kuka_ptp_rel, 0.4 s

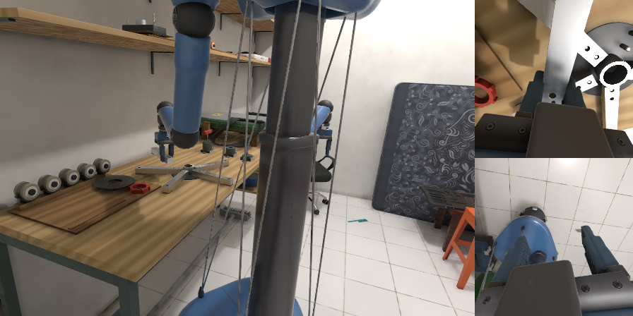R joints 69 -2 115 0 -113 -34, 199 -523 127, 0 0 -100, -57 -82 0, 76. L joints -8 10 95 0 -105 9, 489 162 96, -1 1 -100, 3 -100 -1, 30. Torso joints 720. Base. Camera -716 576 483, 80 -53 -29, -54 -84 5

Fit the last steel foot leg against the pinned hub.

L: PTP_REL {A1 -9.07, A2 13.00, A3 -18.01, A4 0.02, A5 4.97, A6 1.60}
L: GRIP(0.0)
